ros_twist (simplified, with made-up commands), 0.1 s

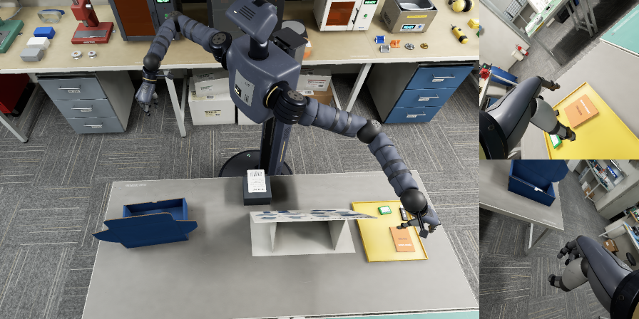R 447 -281 183, 0 0 -100, 87 50 0, 25, tips 15 19 124, 15 75 126, 6 44 74, -10 40 66, -21 39 60. L -98 806 141, 1 -1 -100, 78 -62 1, 96, tips 15 12 123, 24 -103 125, 6 -107 125, -10 -40 66, -21 -39 59. Base. Camera 668 736 1186, -32 -45 -83, -81 58 0

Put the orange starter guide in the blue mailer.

right_twist: {linear: {x: 0.000, y: 0.000, z: 0.000}, angular: {x: 0.00, y: 0.00, z: 0.00}}
right_gripper: {position: 0.025}
right_thumb: {thumb_x: 0.000, thumb_y: 0.000, thumb_z: 0.000}
right_index: {index_x: 0.000, index_y: 0.000, index_z: 0.000}
right_middle: {middle_x: 0.000, middle_y: 0.000, middle_z: 0.000}
right_ring: {ring_x: 0.000, ring_y: 0.000, ring_z: 0.000}
right_little: {little_x: 0.000, little_y: 0.000, little_z: 0.000}
left_twist: {linear: {x: -0.017, y: 0.018, z: -0.196}, angular: {x: 0.01, y: 0.00, z: 0.12}}
left_gripper: {position: 0.096}
left_thumb: {thumb_x: 0.000, thumb_y: 0.000, thumb_z: 0.000}
left_index: {index_x: 0.000, index_y: 0.000, index_z: 0.000}
left_middle: {middle_x: 0.000, middle_y: 0.000, middle_z: 0.000}
left_ring: {ring_x: 0.000, ring_y: 0.000, ring_z: 0.000}
left_little: {little_x: 0.000, little_y: 0.000, little_z: 0.000}
cmd_vel: {linear: {x: 0.000, y: 0.000}, angular: {z: 0.00}}
